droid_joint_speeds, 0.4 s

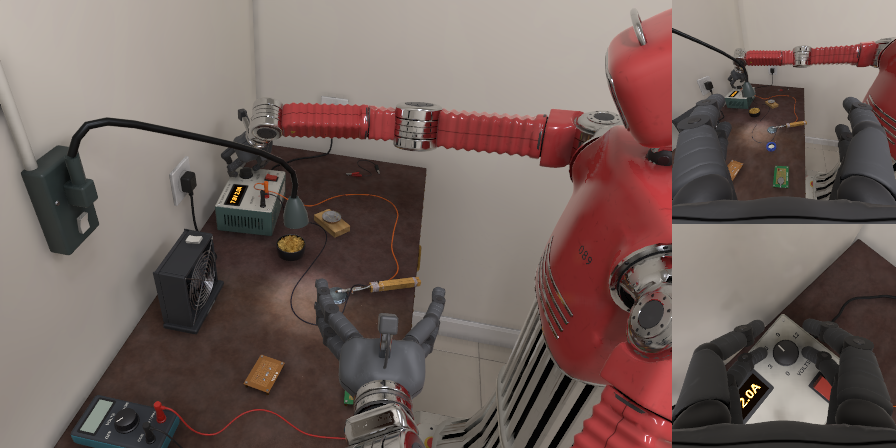R joints 88 14 -73 26 -139 69 -28, 825 -360 871, 43 -42 -80, -69 -72 0, 42, tips 19 -29 146, 18 29 147, -18 29 147, -18 -29 147. L joints 27 33 24 116 -60 94 -124, 414 256 1090, 14 -99 -10, -99 -14 1, 126, tips 18 74 147, 18 -74 147, -18 -74 147, -18 74 147. Torso joints 355. Camera 411 705 1553, 12 -78 -61, -98 -19 6

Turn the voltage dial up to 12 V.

[-0.12, 0.48, 0.16, 0.61, 0.54, -0.30, -1.28, 0.67, 0.000, 0.000, 0.000, 0.000, 0.000, 0.000, 0.000, 0.000, 0.000, 0.000, 0.000, 0.000, 0.00, 0.00, 0.00, -0.01, 0.00, 0.00, -0.01, 0.00, 0.000, 0.000, 0.000, 0.000, 0.000, 0.000, 0.000, 0.000, 0.000, 0.000, 0.000, 0.000, 0.000]
